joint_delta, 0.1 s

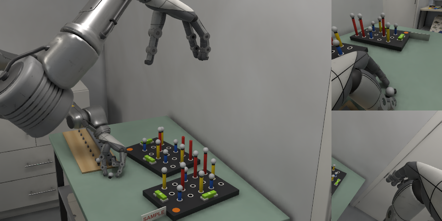R joints 65 91 -20 93 -91 96 -159, 538 -427 564, 0 0 -100, 100 0 0, 104, tips 9 -10 133, 25 112 135, 7 113 135, -11 113 131. L joints 47 54 -82 110 59 -20 43, 527 87 16, -32 -42 -85, -80 60 0, 16, tips 15 -28 134, 16 -74 135, 7 -47 80, -11 -43 71. Torso joints 831. Base. Camera 148 -1282 792, 37 86 -36, 92 -40 0

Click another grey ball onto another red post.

L499500500499499501500495t501497500i500505500m500500500r500500500 B500500500
